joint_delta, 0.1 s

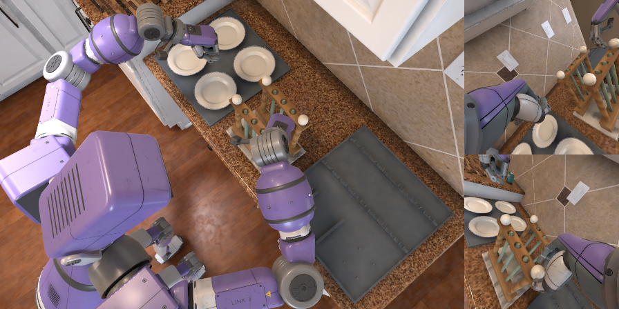R joints 107 37 -63 105 64 -83 38, 555 -70 286, 0 0 -100, 91 42 0, 33, tips 15 23 124, 23 71 126, 6 71 125, -10 40 65. L joints 101 59 -55 95 81 -64 2, 604 244 302, 16 -10 -98, -85 49 -19, 0, tips 35 -65 102, 21 -42 63, 5 -40 64, -10 -38 59. Torso joints 419. Base. Camera 273 -269 1118, 19 27 -94, 74 -67 -5

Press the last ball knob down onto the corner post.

R510522519484526502459501t500500500i500500500m500500500r500500501 L500500500500500500501500t500500500i500500500m500500500r500500501 B500500500
